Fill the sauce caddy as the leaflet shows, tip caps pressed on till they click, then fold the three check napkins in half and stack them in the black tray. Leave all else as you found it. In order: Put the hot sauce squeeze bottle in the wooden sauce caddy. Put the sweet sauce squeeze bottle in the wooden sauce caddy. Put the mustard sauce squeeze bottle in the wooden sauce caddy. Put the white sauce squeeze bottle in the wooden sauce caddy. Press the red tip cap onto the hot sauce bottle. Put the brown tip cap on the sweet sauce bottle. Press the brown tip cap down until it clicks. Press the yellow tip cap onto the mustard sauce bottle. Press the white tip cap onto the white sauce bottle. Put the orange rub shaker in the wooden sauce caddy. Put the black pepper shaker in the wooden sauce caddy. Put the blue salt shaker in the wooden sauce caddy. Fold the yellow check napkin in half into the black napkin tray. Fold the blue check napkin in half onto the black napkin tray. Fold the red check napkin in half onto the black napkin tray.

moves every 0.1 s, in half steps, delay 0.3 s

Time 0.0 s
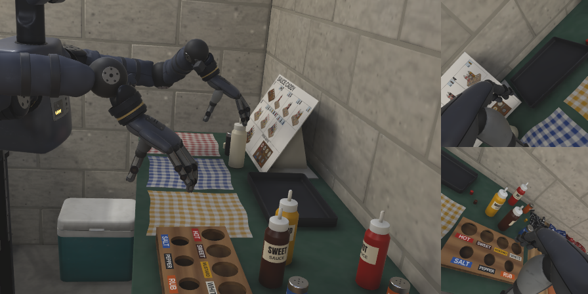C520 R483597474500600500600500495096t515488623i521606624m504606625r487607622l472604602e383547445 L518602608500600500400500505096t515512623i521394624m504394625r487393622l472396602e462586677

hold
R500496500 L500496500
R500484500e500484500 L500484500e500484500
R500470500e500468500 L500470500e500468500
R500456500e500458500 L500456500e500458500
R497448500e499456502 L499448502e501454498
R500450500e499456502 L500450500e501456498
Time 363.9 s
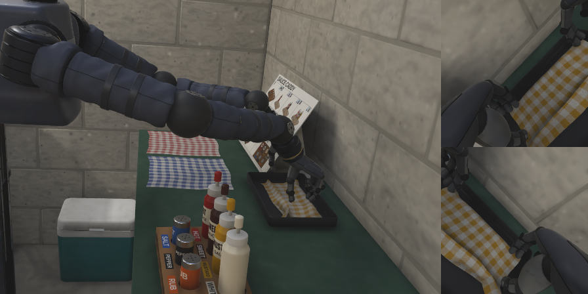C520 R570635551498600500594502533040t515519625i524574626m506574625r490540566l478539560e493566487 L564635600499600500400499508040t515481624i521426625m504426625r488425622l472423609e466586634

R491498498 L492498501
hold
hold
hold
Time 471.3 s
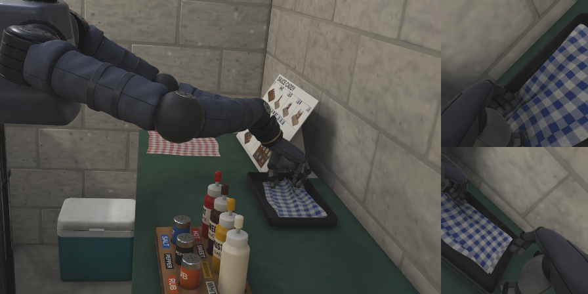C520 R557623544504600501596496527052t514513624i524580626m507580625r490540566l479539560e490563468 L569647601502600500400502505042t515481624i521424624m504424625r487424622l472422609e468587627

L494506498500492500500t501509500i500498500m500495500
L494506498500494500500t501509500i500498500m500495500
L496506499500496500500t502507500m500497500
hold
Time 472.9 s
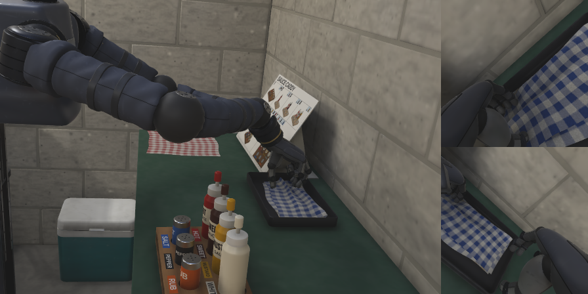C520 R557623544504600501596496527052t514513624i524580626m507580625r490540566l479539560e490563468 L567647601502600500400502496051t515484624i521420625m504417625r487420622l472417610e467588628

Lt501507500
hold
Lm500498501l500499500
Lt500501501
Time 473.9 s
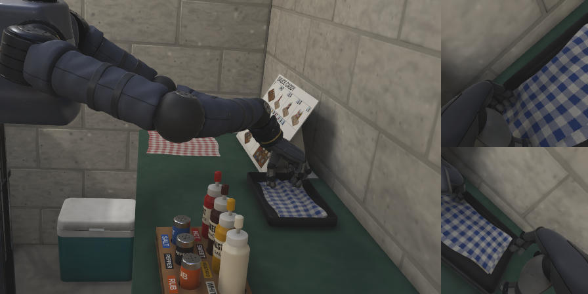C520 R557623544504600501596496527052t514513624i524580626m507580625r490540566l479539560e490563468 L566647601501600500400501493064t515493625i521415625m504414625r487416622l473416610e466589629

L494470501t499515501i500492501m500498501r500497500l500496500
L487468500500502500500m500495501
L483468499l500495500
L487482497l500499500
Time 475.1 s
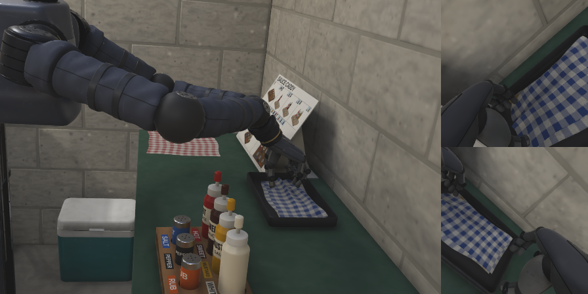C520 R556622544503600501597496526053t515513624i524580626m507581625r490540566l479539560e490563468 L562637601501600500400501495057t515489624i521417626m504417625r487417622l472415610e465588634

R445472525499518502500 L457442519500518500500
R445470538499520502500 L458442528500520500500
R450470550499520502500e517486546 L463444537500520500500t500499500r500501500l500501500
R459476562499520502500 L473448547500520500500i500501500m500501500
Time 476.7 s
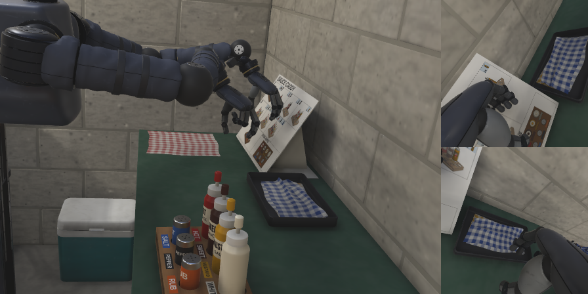C520 R526604588502600499596498472053t515512624i524581626m507581625r490540566l479539560e493557513 L549604643502600499412502547054t515488624i521419626m504418625r487418622l472417610e451574665

R498500503 L500498503
hold
hold
L500500500500502500500 B500500501
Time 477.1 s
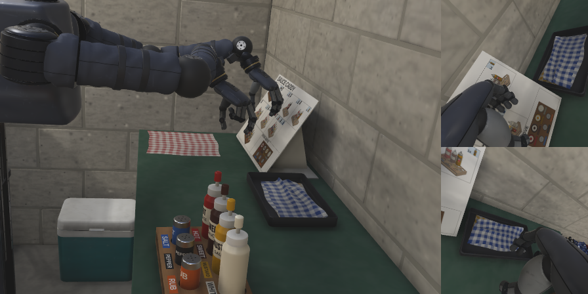C520 R524603592502600499595498469053t515512624i524581626m507581625r490540566l479539560e492554520 L549602648502600498413502550054t515488624i521419626m504418625r487418622l472417610e452571665

B500500507
B500500520
L499500502 B500500535
L496500505 B500500548
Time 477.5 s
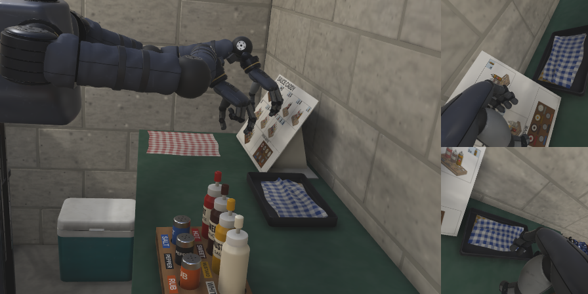C520 R524603593502600499595498469053t515512624i524581626m507581625r490540566l479539560e492554520 L549603648502600498414502551054t515488624i521419626m504418625r487418622l472417610e452571665

R497498508 L495500506500498500500 B500500558
L495500503 B500500566
B500500572
L498498499 B500500575
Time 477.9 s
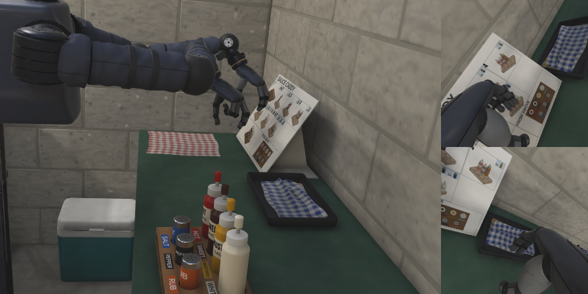C520 R518603607502600499598498480053t515512624i524581626m507581625r490540566l479539560e494554529 L537603665502600499409502541054t515488624i521419626m504418625r487418622l472417610e441571670

B500500575
B500500571
B500500565
B500500557
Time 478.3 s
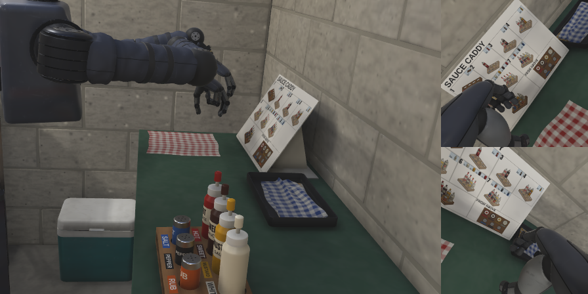C520 R502603634502600500600498501053t515512624i524581626m507581625r490540566l479539560e495554552 L508603694502600499402502519054t515488624i521419626m504418625r487418622l472417610e414571678

B500500546
R502500497 L502500497 B500500533
B500500519
R504500495 L505500497
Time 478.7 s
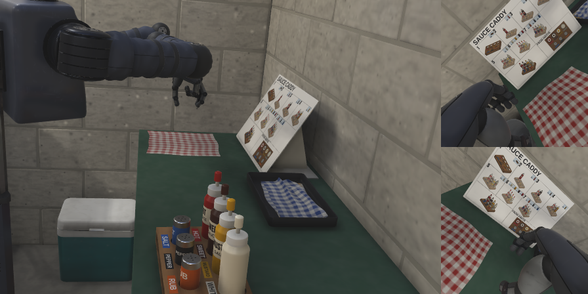C520 R484603654502600500598498520053t515512624i524581626m507581625r490540566l479539560e492554573 L478603714502600499400502501054t515488624i521419626m504418625r487418622l472417610e388571681

hold
L504498498
R501500498
hold
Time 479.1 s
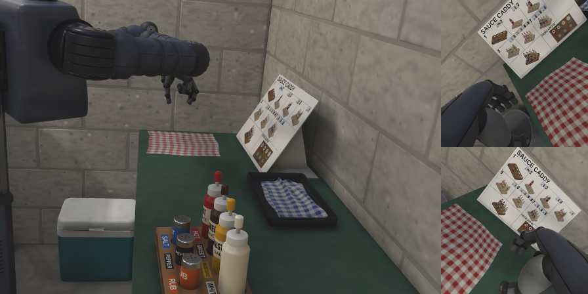C520 R479603658503600500597497525053t515512624i524581626m507581625r490540566l479539560e491554580 L470603718502600500400502496054t515488624i521419626m504418625r487418622l472417610e379571680

hold
hold
L501500498
hold
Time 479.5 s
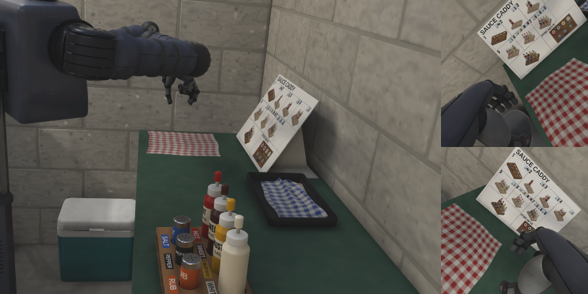C520 R479603658502600500597498525053t515512624i524581626m507581625r490540566l479539560e491554579 L471603718502600500400502496054t515488624i521419626m504418625r487418622l472417610e380571680

hold
R500502500 L500502500
R500512500e500514500 L500512500e500514500
R500530500e500530500 L500528500e500530500
R500544500e500542500 L500544500e500542500
R500552500e500548500 L500552500e498546499
R500550500e500548500 L500550500e498546499
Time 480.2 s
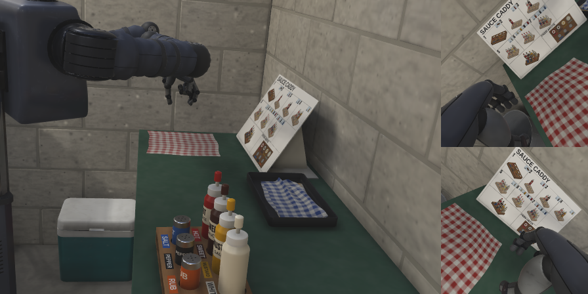C520 R480604658502600500597498525053t515512624i524581626m507581625r490540566l479539560e491555579 L471604718502600500400502496054t515488624i521419626m504418625r487418622l472417610e380572680

R500546500e500546500 L500546500e500546500
R501542498e500544500 L500542500e500544500
R501538498e500542500 L498538499e500542500
R500528500e500532500 L500526500e500534503
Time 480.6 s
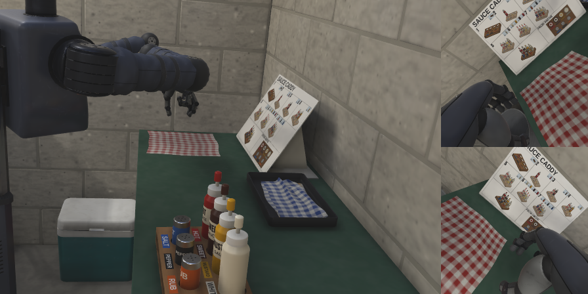C520 R480614658502600500597498525053t515512624i524581626m507581625r490540566l479539560e491565579 L471614718502600500400502496054t515488624i521419626m504418625r487418622l472417610e380582680

Re500516500 Le500516503
hold
L500498497
hold
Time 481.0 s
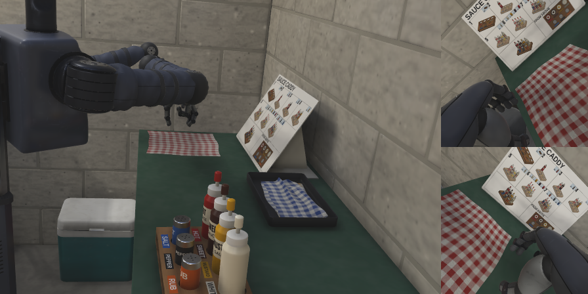C520 R480623658502600500597498525053t515512624i524581626m507581625r490540566l479539560e491574579 L471622718502600500400502496054t515488624i521419626m504418625r487418622l472417610e380591680

hold
R503510502 L504510501
R508518503 L508518499
R511526506 L514526496500502500500
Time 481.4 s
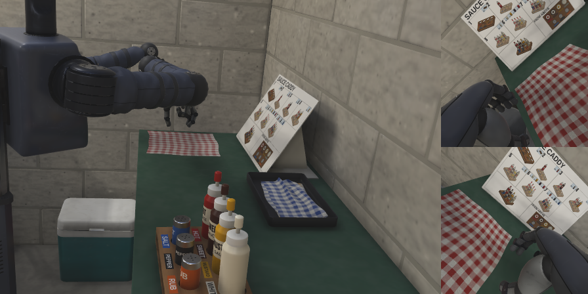C520 R479622658502600500597498525053t515512624i524581626m507581625r490540566l479539560e491574579 L471622718502600500400502496054t515488624i521419626m504418625r487418622l472417610e380591680

R514530508 L518530496
R514538511 L524538496500502500500
R517544511 L525542494500504500500
R519546512 L525546494
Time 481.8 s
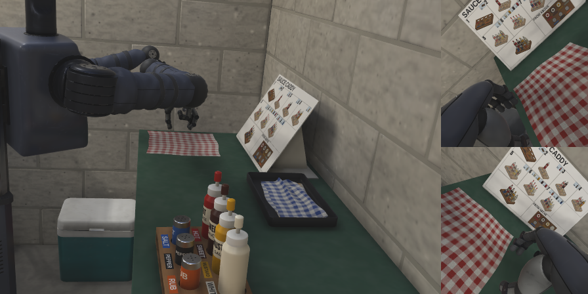C520 R481626659502600500597498525053t515512624i524581626m507581625r490540566l479539560e491576579 L473626717502600500400502496054t515488624i521419626m504418625r487418622l472417610e381592680

R519544512 L525544494501502498500
R514544511 L522544495
R510542510 L515542497
R507534508 L510536497500502500500
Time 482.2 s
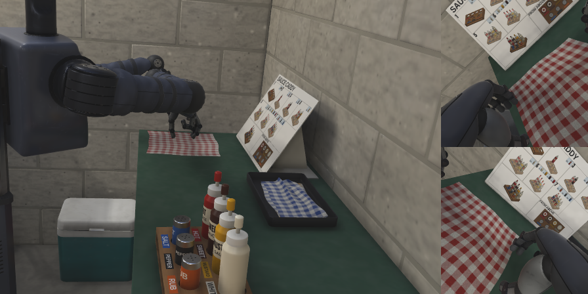C520 R484635661502600500597498525053t515512624i524581626m507581625r490540566l479539560e489580580 L478635717502600499400502499054t515488624i521419626m504418625r487418622l472417610e386595677

R503526505e492506504 L506528499
R502518504 L504518498
R502512501 L501512498
R500506500 L501506498
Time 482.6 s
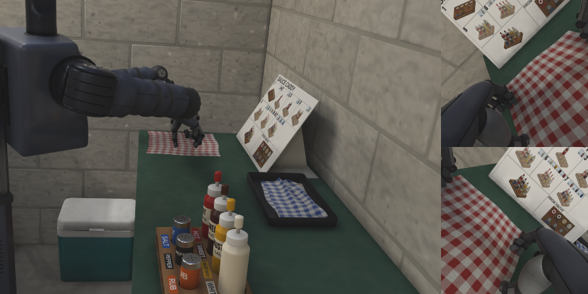C520 R487644663502600500597498525053t515512624i524581626m507581625r490540566l479539560e486585580 L481644716502600500400502500054t515488624i521419626m504418625r487418622l472417610e391598675

hold
hold
hold
hold
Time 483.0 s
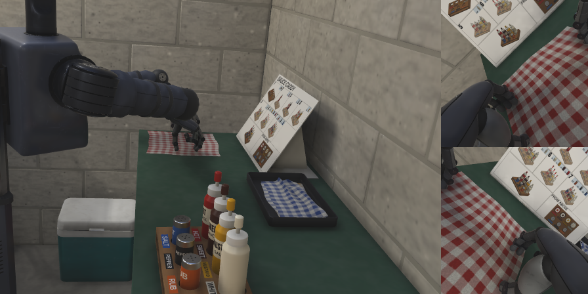C520 R487646664502600500597498525053t515512624i524581626m507581625r490540566l479539560e485586581 L482647716503600500400503500054t515488624i521419626m504418625r487418622l472417610e392599674

hold
L500498500
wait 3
R500506500 L501504498
R500512500e496516499 L504510498
R500512500e494520498 L504514498
R500510500e494518498 L501512498
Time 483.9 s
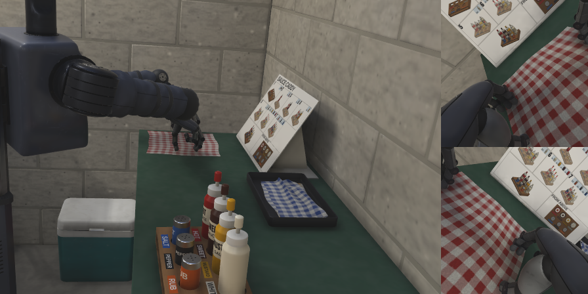C520 R487647664502600500597498525053t515512624i524581626m507581625r490540566l479539560e485586581 L482646716503600500400503500054t515488624i521419626m504418625r487418622l472417610e392599674

R500510500 L500508500
R500510500t500501500i500499500m500499500 L500510500r500503500l500503500
R504512501t500501500 L502510501t501494500i500503500m500502500r500506500l500505500
L503510502t502487499i500507499m500504499
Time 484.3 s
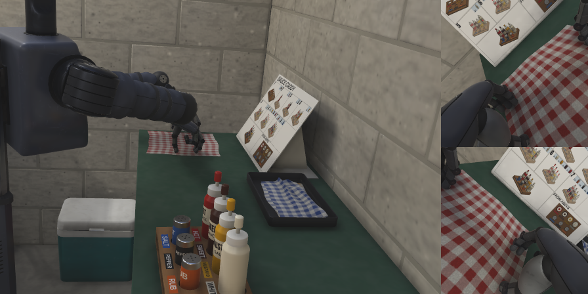C520 R487648664502600501597498525053t515513624i524581626m507581625r490540566l479539560e484589580 L483648715503600500400503500054t514488624i521419626m504418625r487418622l472417610e393599673

R507512501t501507500i500497500m499497500r500500499l500500499 Lt502476497i500512499m500506499l500503500
Rt501517498i499492499m499492498r500500497l500500498 L506510502500500500500t502473495i500512498m500507499r500502500l500503500
R509512502t502530494i499486497m499486496l500500497 L509510502t502477495i500510498m500507499r500505500l500505500
Rt504539489i498483496m500484495r500500497 L509508502t500512502i500494501m500500501r500500499l500499500
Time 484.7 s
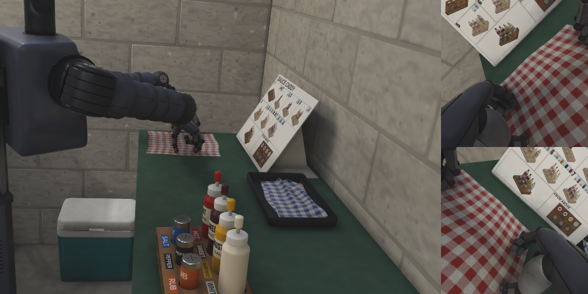C520 R487648664502600501597498525052t515513624i524580626m507580625r490540566l479539560e484589580 L483648715502600500400502500048t515486624i521424625m504421625r487424622l472421609e393599673

R513510500t504533491m500488497r500500497l501501498 Lt499519504i500491502l500498500
R508506499t499482505i501508503m501507504r500500502l500500502 L504506501t499515503m500497502r500499500l500499500
Ri502513504r500500502l500500502 L502508501t499512502i500493501
R506504499t497473506i502515504m500509503 L502508501t499507502i500497501r500503500l500503500
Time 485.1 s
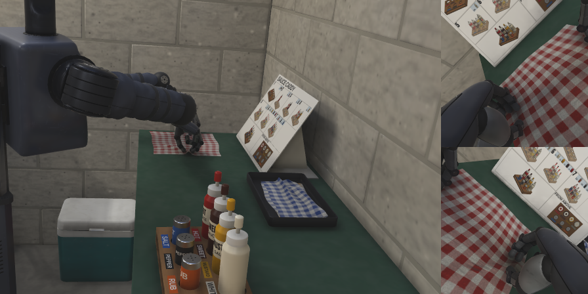C520 R488649664502600501597498525006t517543617i523564622m506564621r490540563l478540557e484589580 L484649715503600500400503500024t516469622i521432624m504428624r487426621l472423610e394599673

Rt498481503i502510502m500505501r500500502l500500501 Lt499507502i500501501m500501501r500502500
R502510501i501505501m500501501 L502510504t500499500i500504499m500501500r500505500l500505500
R500510500t497484502m500499500 L500510503t501487497i500509498m500505499
R500512500t498491502i500497500m500496500l501499501 L500510503t502477494i500513497m500507498r500504500l501504500
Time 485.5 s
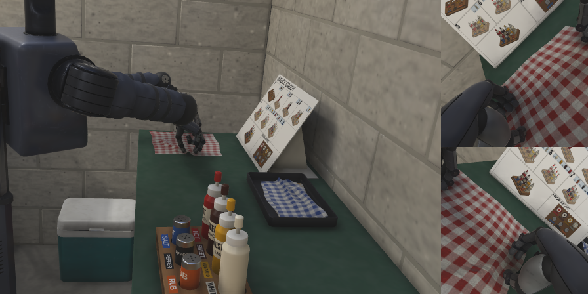C520 R490648664503600501597497524028t517529623i524573626m506572625r490540564l478540558e485589580 L485648715503600500400503500037t515476624i521423626m504426625r487427621l472425610e396598673

R502512501t499501500i499493498m500497499 L503510502t503469489i500515496m500509497
Rt500510498i499489497m500495498r500501498l501500498 L503508502t502480493m500508498r500503500l500503500
Rt501516496i499489497m500493497r500500497 Lt498520506i500492503m500500502r500498500l500498500
Ri499493499r500500497l501500497 Li500490503m500497503r500498500
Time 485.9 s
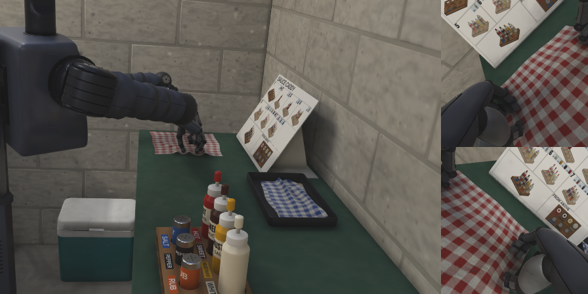C520 R490648665502600501597497524031t516526624i524574626m506571625r490540566l479539559e485589580 L486649715503600500400503500013t516461620i521436624m504430624r487431622l472429610e396598673

R507510501t499493502i500504502m500503502r500500502l500500502 Lm500496503
R503502502500500500500t499485504r500500502l500500502 L503504502t499510502i500494501m500496502
Rt498483504i501509502r500500502l500500502 Lt499510502i500497501m500495502
Rt498484502i501507501m500503501r500500501l500500501 Lt499509501i500500501
